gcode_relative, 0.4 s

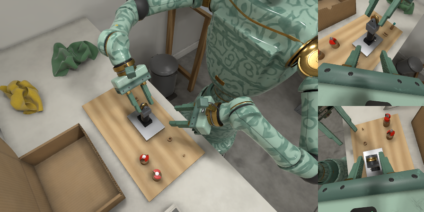R 573 7 153, -5 65 -76, 100 8 0, 40. L 503 94 138, 49 -66 -57, -80 -60 0, 50. Base. Camera 729 306 697, -31 -42 -85, -83 56 2

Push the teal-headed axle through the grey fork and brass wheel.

T1 G91 G1 X2.1 Y-22.5 Z12.0 A-0.5 B0.0 C0.0 S30.0
